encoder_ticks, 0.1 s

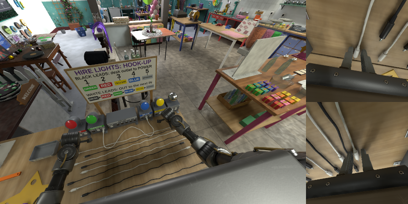R joints 17 12 -28 87 -3 -103 112, 489 -263 15, 3 -34 -94, 100 8 0, 21. L joints 4 21 -7 94 12 -99 88, 429 451 15, -3 34 -94, -100 -8 0, 21. Torso joints 934. Base. Camera 127 -16 767, 65 -14 -75, -21 -98 0
2236,2187,1731,3034,2011,877,3325,21,2093,2292,1969,3113,2180,924,3051,21,934,0,0,2048

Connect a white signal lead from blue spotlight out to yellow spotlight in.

2236,2187,1731,3035,2011,877,3325,21,2093,2292,1969,3112,2180,924,3051,21,934,0,0,2048
